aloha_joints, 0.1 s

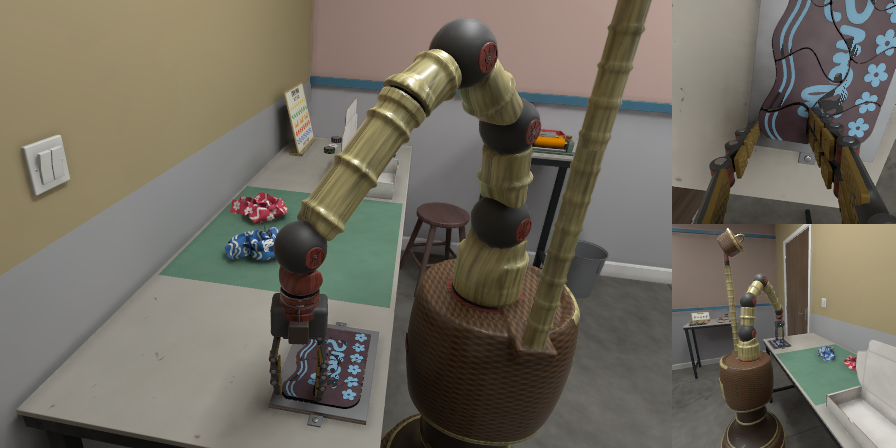R joints -42 11 30 95 0 43 -55, 435 359 35, 0 0 -100, -99 -12 0, 60. Torso joints 118. Base. Camera 346 977 653, 5 -90 -43, -100 -8 5
[-0.726, 0.196, 0.532, 1.659, 0.000, 0.753, -0.963, 0.45, 0.118, 0.000, 0.000, 0.000]

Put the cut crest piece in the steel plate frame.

[-0.727, 0.196, 0.533, 1.661, 0.000, 0.751, -0.962, 0.57, 0.118, 0.000, 0.000, 0.000]
